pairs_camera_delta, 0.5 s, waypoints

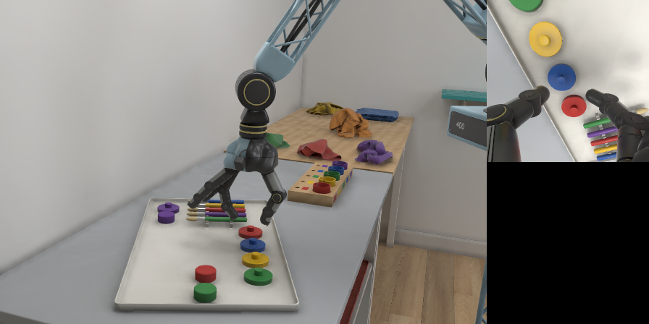R 13 114 1231, -4 97 26, -94 -13 32, 53, tips 0 -39 176, 30 125 157, 0 37 178, -30 122 159. Base. Camera 510, 4 -97 -25

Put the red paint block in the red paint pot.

position x=-86 y=+57 z=-157 rotation rx=-0.2 ry=-0.2 rz=+0.3 grip=-1 thumb thumb_x=+0 thumb_y=+0 thumb_z=+0 index index_x=+0 index_y=+0 index_z=+0 middle middle_x=+0 middle_y=+0 middle_z=+0 ring ring_x=+0 ring_y=+2 ring_z=-2 | base forward=+0 left=+0 turn_left=+0.0
